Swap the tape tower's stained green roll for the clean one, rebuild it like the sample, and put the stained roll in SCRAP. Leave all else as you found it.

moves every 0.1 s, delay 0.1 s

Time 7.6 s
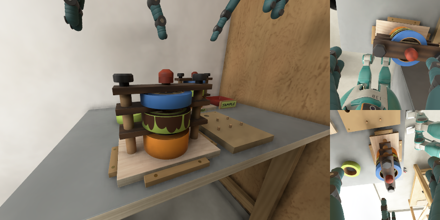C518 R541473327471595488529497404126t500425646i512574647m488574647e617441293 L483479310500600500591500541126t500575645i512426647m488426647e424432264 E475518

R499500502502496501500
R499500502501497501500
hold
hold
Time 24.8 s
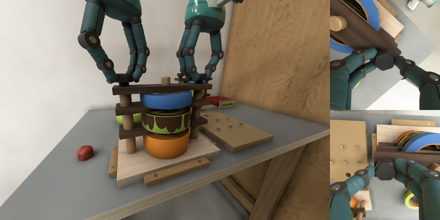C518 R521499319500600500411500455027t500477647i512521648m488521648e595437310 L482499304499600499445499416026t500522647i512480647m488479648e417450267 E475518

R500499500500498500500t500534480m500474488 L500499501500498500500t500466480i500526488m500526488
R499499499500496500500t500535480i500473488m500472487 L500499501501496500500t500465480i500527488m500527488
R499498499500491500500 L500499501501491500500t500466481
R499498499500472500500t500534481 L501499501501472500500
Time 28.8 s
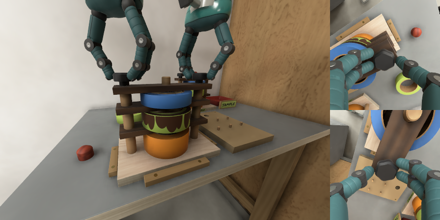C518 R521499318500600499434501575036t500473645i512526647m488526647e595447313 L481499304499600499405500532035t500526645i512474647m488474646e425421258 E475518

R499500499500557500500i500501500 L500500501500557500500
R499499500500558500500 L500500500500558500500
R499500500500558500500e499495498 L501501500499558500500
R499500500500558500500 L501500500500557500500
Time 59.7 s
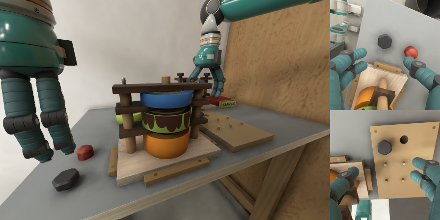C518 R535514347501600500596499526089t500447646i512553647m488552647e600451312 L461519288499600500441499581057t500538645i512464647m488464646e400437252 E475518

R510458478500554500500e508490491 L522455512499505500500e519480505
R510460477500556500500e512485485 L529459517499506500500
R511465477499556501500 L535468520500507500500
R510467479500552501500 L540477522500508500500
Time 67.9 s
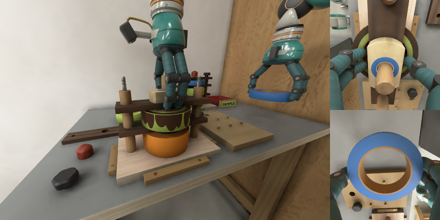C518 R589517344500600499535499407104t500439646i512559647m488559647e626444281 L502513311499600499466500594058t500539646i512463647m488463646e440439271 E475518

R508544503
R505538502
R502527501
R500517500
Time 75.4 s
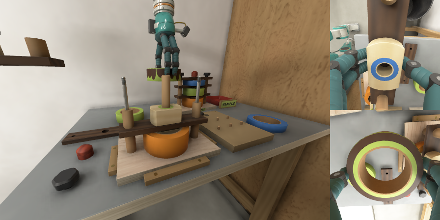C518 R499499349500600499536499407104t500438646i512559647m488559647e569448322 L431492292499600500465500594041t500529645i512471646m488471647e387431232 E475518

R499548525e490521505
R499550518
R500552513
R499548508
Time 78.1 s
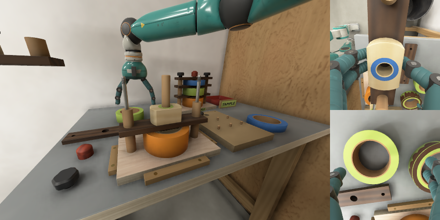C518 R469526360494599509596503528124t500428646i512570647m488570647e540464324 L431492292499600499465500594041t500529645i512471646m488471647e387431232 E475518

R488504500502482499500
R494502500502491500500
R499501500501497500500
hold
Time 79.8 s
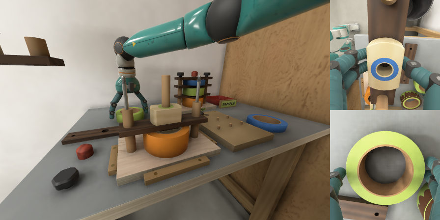C518 R463538360493599511583500556124t500429646i512569647m488569647e534471322 L431492292499600500465500594041t500529645i512471646m488471647e387431232 E475518

R500499501t500511499i500489499m500490499
Ri500490499m500490499
R500499500t500500502i500499501m500499501
Rt500506503i500497502m500497502
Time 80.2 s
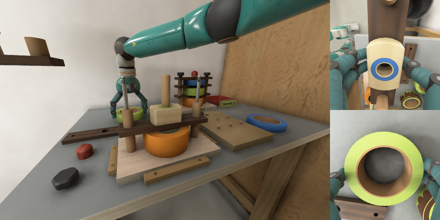C518 R463538360493599511583500556107t500436645i512559646m488560646e534471322 L431492292499600499465500594041t500529645i512471646m488471647e387431232 E475518

Rt500513503i500494502m500494502
Rt500513502
Rt500514501i500489501m500489501
R500499500i500488501m500488501
R501493499499501500500i500488501 Lt500472490m500526491
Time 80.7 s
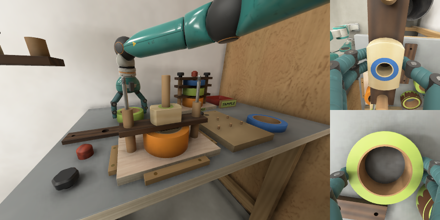C518 R463538360493599511583500556105t500438647i512560647m488560647e534471322 L431492292499600500465500594041t500529645i512471646m488471647e387431232 E475518

R502483497499503500500
R506469491499509500500
R511459485499516501500
R516457479498522500500e523471503
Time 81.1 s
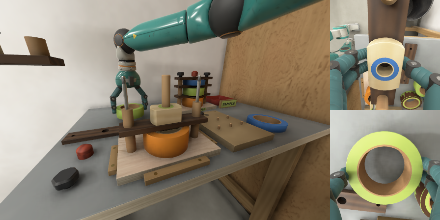C518 R465529358494599511588501547104t500438646i512559647m488559647e539464323 L431492292499600499465500594041t500529645i512471646m488471646e387431232 E475518

R519459475497526500500
R521460472497529499500
R522462470498531499500
R522464469498532499500
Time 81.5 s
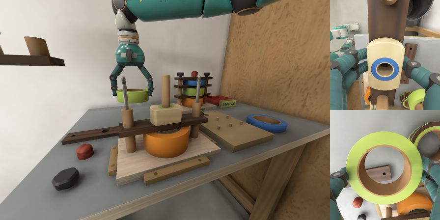C518 R472513348497600510599501514104t500438646i512559647m488559647e547455324 L431492292499600499465500594041t500529645i512471646m488471646e387431232 E475518

R523465468498533499500
R524466468498534499500
R524467467499534499500
R525468466500535498500
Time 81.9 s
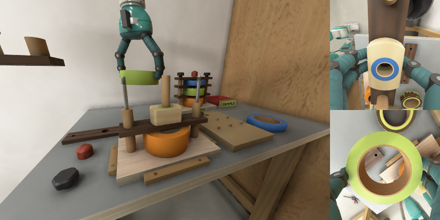C518 R483498334503600508594500465104t500438646i512559647m488559647e556446323 L431492292499600499465500594041t500529645i512471646m488471646e387431232 E475518

R525471466500536498500e515476492
R525482466500536498500e516480493
R524496467501534498500e514489494
R519516475501527498500e512499498
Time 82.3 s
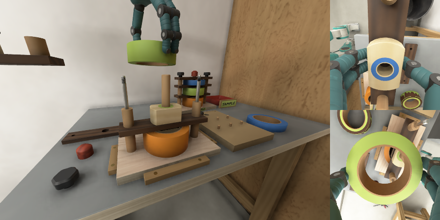C518 R496486318510599506557499418104t500438646i512559647m488559647e565436319 L431492292499600500465500594041t500529645i512471646m488471646e387431232 E475518

R512533483500519499500e507508502
R506541491500510499500e503515505
R503539496500504499500e500517506
R500528498e499511504
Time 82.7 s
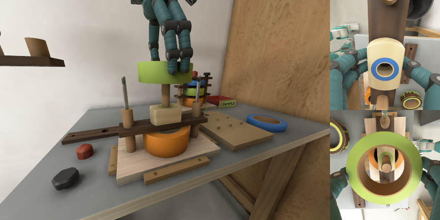C518 R501498311513599505536500407104t500438646i512559647m488559647e567439320 L431493292499600499465500594041t500529645i512471646m488471646e387431232 E475518

R500518499
R500507500
R500503500
hold
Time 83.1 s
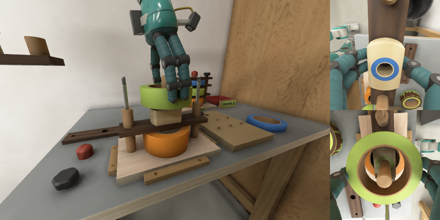C518 R501507311513599504535499406104t500438646i512559647m488559647e567443322 L431492292499600500465500594041t500529645i512471646m488471646e387431232 E475518

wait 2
R500501500
R500503500499500500500
R500504500
R500504500
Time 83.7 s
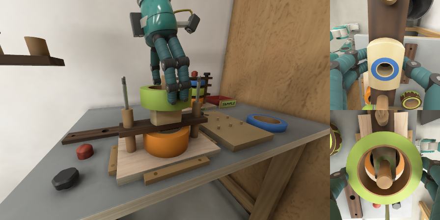C518 R501508311513599503535498406104t500438646i512559647m488559647e567444322 L431492292499600499465500594041t500529645i512471646m488471646e387431232 E475518

R500505500
R500505500
R500504500
R500504500
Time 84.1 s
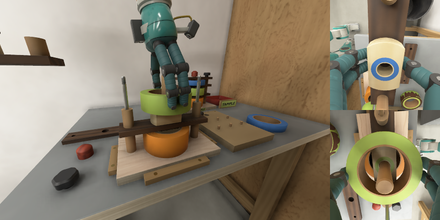C518 R501510311513599503535498406104t500438646i512559647m488559647e567445322 L431492292499600500465500594041t500529645i512471646m488471646e387431232 E475518

R500505500
R500505500
R500505500
R500505500
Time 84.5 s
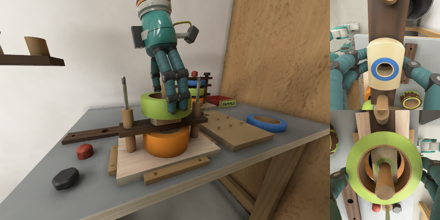C518 R501512311513599503535498406104t500438646i512559647m488559647e567446322 L431492292499600500465500594041t500529645i512471646m488471646e387431232 E475518

R500505500
R500504499
R500504499
R500505500
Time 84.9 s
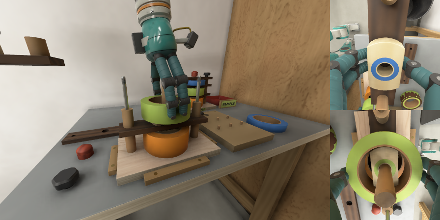C518 R501515311513599503535498406104t500438646i512559647m488559647e566447323 L431492292499600499465500594041t500529645i512471646m488471646e387431232 E475518

R500505500
R500505500
R500505500
R500504500
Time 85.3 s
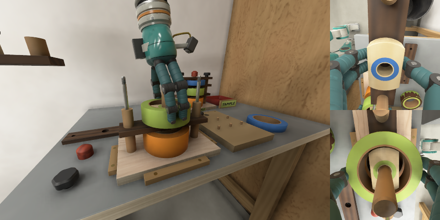C518 R501517311513599503535498406104t500438646i512559647m488559647e566448323 L431492292499600500465500594041t500529645i512471646m488471646e387431232 E475518

R500502500
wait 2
Rt500507501i500495501m500495501
Rt500501500i500500501m500500501
Rt500499500i500502500m500502500
R500498500t500497500i500502500m500502500 L502499501
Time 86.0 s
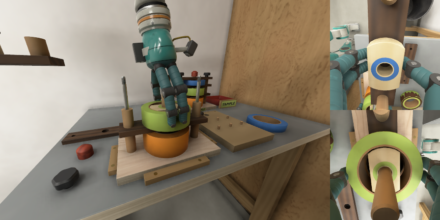C518 R501518311513599503535498406106t500437646i512561647m488561647e566449323 L431492292499600500465500594041t500529645i512471646m488471646e387431232 E475518

R501491500t500496500i500503500m500503500 L508499502
R504484501t500492500i500508500m500508500 L516499505
R513481505 L530500509
R525483509500500501500t500496500 L543500512
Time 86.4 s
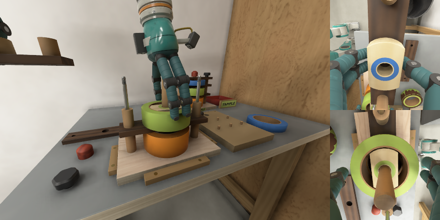C518 R502514311513599503535498406119t500431646i512567647m488567647e567447323 L437492294499600499465500594041t500529645i512471646m488471646e389431235 E475518

R537493514 L550499513
R546505516499500501500i500501500 L550499514e532495531
R549511517499500502500 L551500514e535494529
R549512518 L550499514500501499500e537495527
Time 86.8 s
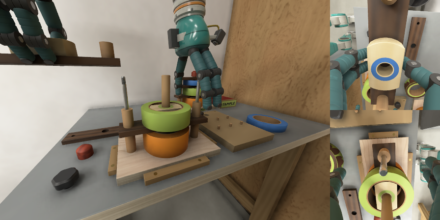C518 R519512318511599503535499406125t500428646i512570647m488570647e584446318 L458492300499600499465500594041t500529645i512471646m488471646e401429248 E475518

R549513518499500502500 L550499514
R549513518 L550499514
R549512517500500502500 L551499513
R549512517500500502500 L550500513
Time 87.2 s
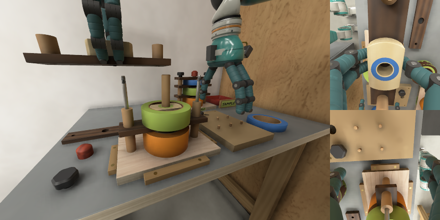C518 R540517326508600501535498406125t500428646i512570647m488570647e605447307 L480492306500600499466501594041t500529645i512471646m488471646e418428260 E475518

R549512518 L545501512
R549512518500500501500m500500499 L538502511
R549512517499500502500 L527503508
R549512517499500502500 L516504504
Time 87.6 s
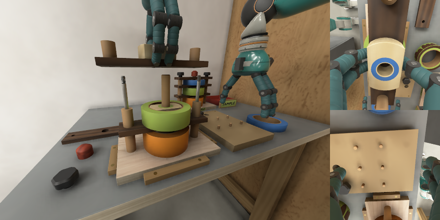C518 R562523334505600501535499406125t500428646i512570647m488569647e619447294 L499493311500600499466501594041t500529645i512471646m488471646e437430267 E475518

R548512517500500502500m500501500 L506503502
R548512517
R544511516500500501500
R538510514
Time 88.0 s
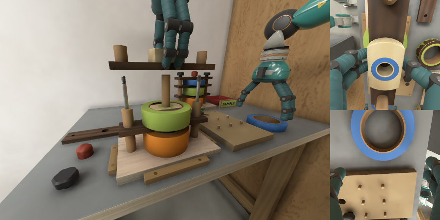C518 R583528341502600500535499406125t500428646i512570647m488570647e624445285 L502494312500600499466501594041t500529645i512471646m488471646e441431268 E475518

R528507510500500501500
R516504505
R507502503
R502501501
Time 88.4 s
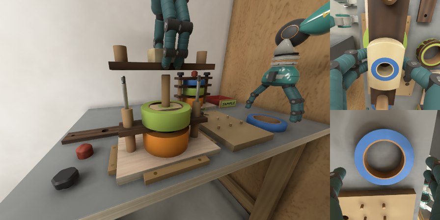C518 R594531345500600499535499406125t500428646i512570647m488570647e625445283 L502494312500600499466501594041t500529645i512471646m488471646e441431268 E475518

R500500500
hold
hold
hold
R499500500
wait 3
L500500500
L500501499500499501500
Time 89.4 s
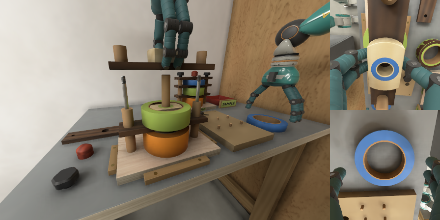C518 R594531345500600500535500406125t500428646i512570647m488570647e625445283 L502494312500600499466501594041t500529645i512471646m488471646e441431268 E475518

L500503499
L500504500
L500505500
L500505500
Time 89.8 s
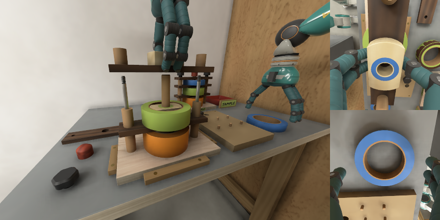C518 R594531345500600500535500406125t500428646i512570647m488570647e625445283 L502495312499600499465500594041t500529645i512471646m488471646e441431269 E475518

L500504500
L500504500
L500504500
L500505500
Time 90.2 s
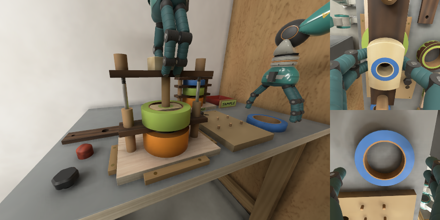C518 R594531345500600500535500406125t500428646i512570647m488570647e625445283 L502498312499600499465500594041t500529645i512471646m488471646e441432269 E475518

L500505500
L500504500
L500504500
L500504500
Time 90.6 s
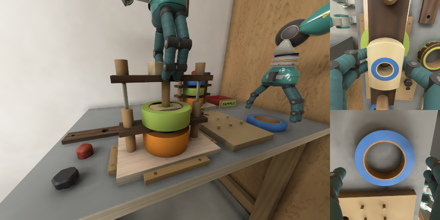C518 R594531345500600500535500406125t500428646i512570647m488570647e625445283 L502500312499600499465501594041t500529645i512471646m488471646e441433269 E475518

L500503500
hold
L500500500
Li500525491
hold
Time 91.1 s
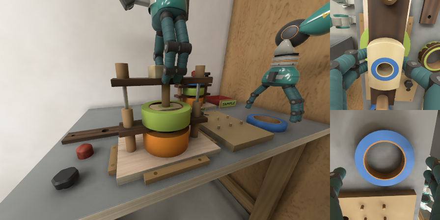C518 R594531345500600500535500406125t500428646i512570647m488570647e625445283 L502501311499600499465501594041t500529645i512471646m488471646e441434270 E475518

R500502500 L500504500
R500507501 L500510500
R501513501500499500500 L500517500
R501519500 L500521500
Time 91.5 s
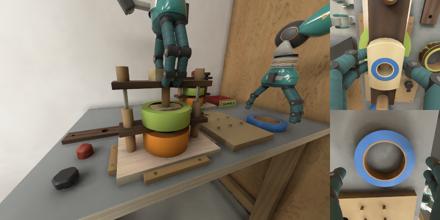C518 R593533345500600500535500406125t500428646i512570647m488570647e625445284 L502503312499600499465500594041t500530645i512471646m488471646e440435270 E475518

R500519500 L500521500501500500500
R500514500 L500517500
R500507500 L500511500
hold
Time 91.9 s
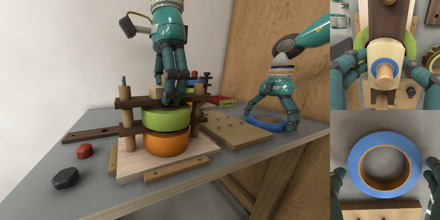C518 R594540345500600500536499407125t500428646i512570647m488570647e624447286 L502512311499600500465500594041t500530645i512471646m488471646e440439271 E475518

hold
R500501500t500504500i500497500m500496500 Lt500478493i500519494m500519494
Rt500512500i500489500m500488500 Lt500492499i500507499m500507499
Lt500501500i500499500m500499500
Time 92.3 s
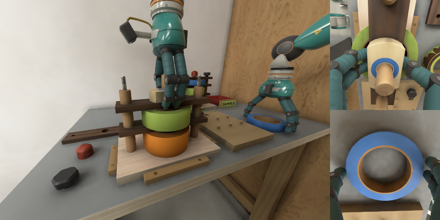C518 R594541345500600500536500407120t500431646i512568647m488568647e624447287 L502513311499600500465500594042t500530645i512471646m488471646e440439272 E475518

Rt500509499i500490499m500489499 Lt500502500i500498500m500498500
Rt500498500i500501499m500499500 Lt500503500i500497500m500497500
Rt500503502i500498501m500497501 L500499500t500503500i500496500m500496500
Rt500510503i500495502m500493502 L500492500t500506500i500494500m500494500
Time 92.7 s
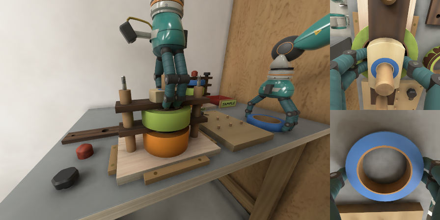C518 R594541345500600500536500407109t500435645i512561646m488561646e624447287 L502513311499600500465500594048t500533646i512468646m488468646e440439272 E475518

Rt500513503i500491502m500491502 L500482500
Rt500514502i500488501m500488501 L498468501t500503500m500497500
R500499499t500514501m500487501 L494457502
R500493499 L485457505
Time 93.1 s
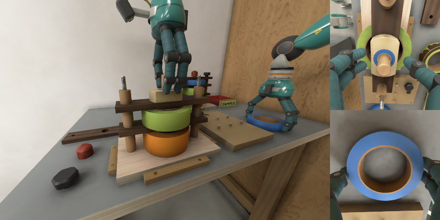C518 R594541345500600500536500407104t500438647i512559647m488559647e624447286 L500500312499600500465499594058t500538646i512463646m488463646e439433269 E475518

R498483499m500489501 L476465508
R493470498 L464481513
R487460496 L456497516499501500500
R479457493 L453510518
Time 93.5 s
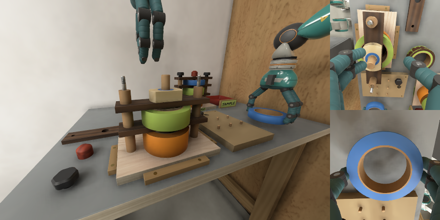C518 R591529344500600500536500407104t500438646i512559647m488559647e625444283 L486490317499600500466500594058t500538646i512463646m488463646e431431266 E475518

R472459490 L454519517500500500500
R467462488499501500500 L457526516
R463466487 L460530515
R460470486 L464536513
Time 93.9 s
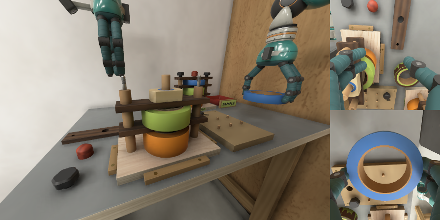C518 R579513340501600500535499406104t500438646i512559647m488559647e625443282 L469499324500600499466500594058t500538646i512463646m488463646e423436266 E475518

R458473486 L469540511
R456476485500500501500 L475545509
R456478485 L482546507
R455479484 L489545505
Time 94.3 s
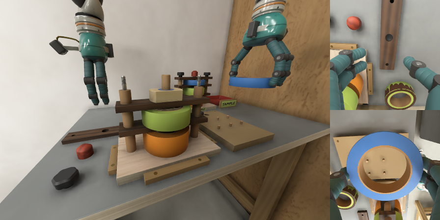C518 R560502333500600500535500406104t500438646i512559647m488559647e622444288 L456518328500600499466501594058t500538646i512463646m488463646e416446266 E475518

R455481483e477499527 L493540503
R455482484 L497529501
R453483483 L499518500
R453485483 L500508500
